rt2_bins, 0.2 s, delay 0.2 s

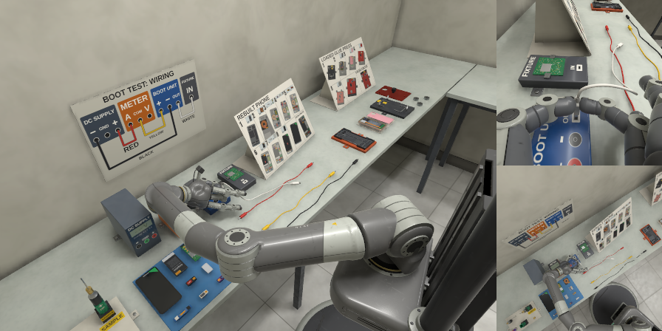R 666 -84 888, -23 -85 -47, -96 26 0, 2, tips 0 -16 157, 30 93 176, 0 9 160, -30 94 176. Base. Camera 84 592 1721, 43 -64 -63, -85 -52 -6

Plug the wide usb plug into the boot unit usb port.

0 128 128 126 128 128 128 255 128 128 128 128 128 128 128 128 128 128 128 128 128 128 128
